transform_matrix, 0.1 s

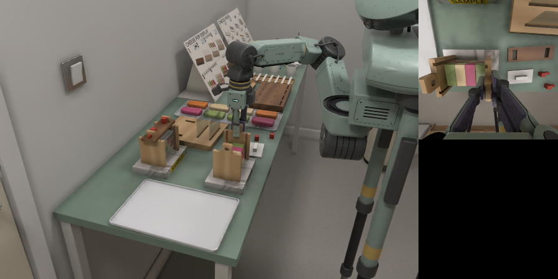R 538 -48 139, 1 0 -100, 0 -100 0, 11. Base. Camera 287 972 694, 28 -83 -49, -95 -32 0
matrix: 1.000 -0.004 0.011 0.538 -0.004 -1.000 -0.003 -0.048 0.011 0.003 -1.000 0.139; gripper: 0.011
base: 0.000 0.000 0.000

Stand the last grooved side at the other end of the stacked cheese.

matrix: 1.000 -0.004 0.011 0.538 -0.004 -1.000 -0.002 -0.048 0.011 0.002 -1.000 0.136; gripper: 0.000
